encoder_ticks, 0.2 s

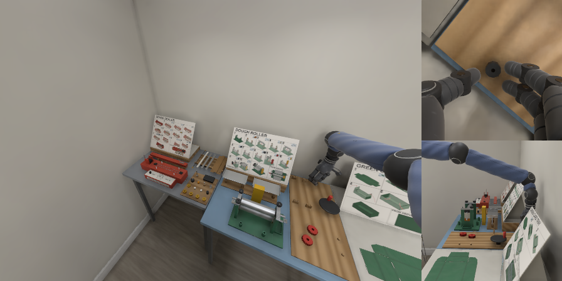R joints 87 17 -127 33 -64 29 -18, 1038 -365 47, 0 0 -100, -68 73 0, 32, tips 0 -28 177, 15 27 178, -15 27 178. Torso joints 793. Base. Camera 141 31 827, 75 35 -56, 42 -91 -1
3035,2236,599,2422,1321,2380,1838,32,0,-28,177,15,27,178,-15,27,178,793,0,0,2048

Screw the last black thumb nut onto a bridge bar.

3022,2232,599,2410,1331,2378,1838,32,0,-28,177,15,27,178,-15,27,178,793,0,0,2048
